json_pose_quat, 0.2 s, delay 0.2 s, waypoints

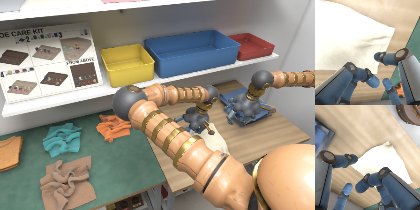R 589 -149 195, 18 0 -98, 1 100 0, 54, tips 0 -45 179, -21 0 142, 0 29 179, -72 0 179. L 654 89 117, 14 17 -98, -79 61 -1, 50, tips 0 35 179, -21 0 142, 0 -35 179, -72 0 179. Base. Camera 25 507 920, 72 -27 -64, -35 -94 1
{"right": {"position": [0.589, -0.149, 0.195], "rotation": [0.090, 0.003, 0.996, 0.001], "gripper": 0.054, "thumb": [0.000, -0.045, 0.179], "index": [-0.021, 0.000, 0.142], "middle": [0.000, 0.029, 0.179], "ring": [-0.072, 0.000, 0.179]}, "left": {"position": [0.654, 0.089, 0.117], "rotation": [0.100, -0.440, 0.891, 0.046], "gripper": 0.050, "thumb": [0.000, 0.035, 0.179], "index": [-0.021, 0.000, 0.142], "middle": [0.000, -0.035, 0.179], "ring": [-0.072, 0.000, 0.179]}, "base": [0.000, 0.000, 0.000]}

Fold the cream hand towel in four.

{"right": {"position": [0.589, -0.148, 0.196], "index": [-0.020, 0.000, 0.142]}, "left": {"position": [0.648, 0.096, 0.115], "rotation": [0.094, -0.497, 0.861, 0.053]}}
